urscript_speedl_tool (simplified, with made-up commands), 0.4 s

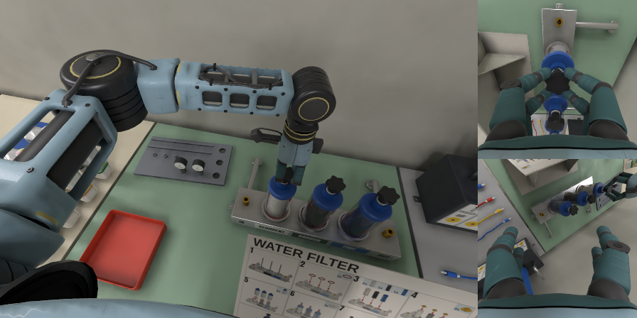R 499 250 131, -42 88 23, -70 -48 53, 112, tips 19 -66 131, 19 66 131, -19 66 131, -19 -66 131. L 113 441 290, 0 100 0, 21 0 98, 17, tips 19 17 130, 19 -16 130, -19 -16 130, -19 16 130. Base. Head 14 53. Camera 1504, 0 80 60, 100 0 0

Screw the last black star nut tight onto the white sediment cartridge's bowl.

right: speedl(in_tool([0.000, 0.000, 0.000, 0.00, 0.00, 0.00]), a=5)
right: rq_move(0)
right: set_thumb([0.000, 0.000, 0.000])
right: set_index([0.000, 0.000, 0.000])
right: set_middle([0.000, 0.000, 0.000])
right: set_ring([0.000, 0.000, 0.000])
left: speedl(in_tool([0.000, 0.000, 0.000, 0.01, 0.00, 1.97]), a=5)
left: rq_move(249)
left: set_thumb([0.000, 0.000, 0.000])
left: set_index([0.000, 0.000, 0.000])
left: set_middle([0.000, 0.000, 0.000])
left: set_ring([0.000, 0.000, 0.000])
set_base([0.000, 0.000, 0.000])
set_head([0.00, 0.00])
